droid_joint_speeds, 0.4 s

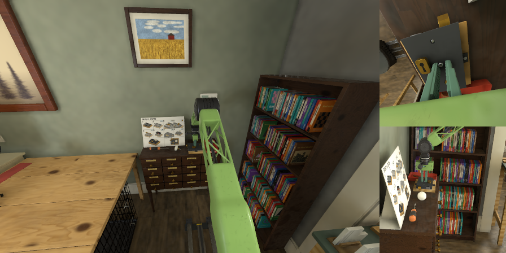R joints 11 54 74 0 52 -88, 1014 -186 42, -1 0 -100, 98 -22 -1, 14. Torso joints 632. Camera 27 167 744, 86 -26 -43, -29 -96 0

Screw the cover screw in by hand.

[0.00, -0.04, 0.11, 0.00, -0.06, 0.00, 0.88, 0.000]
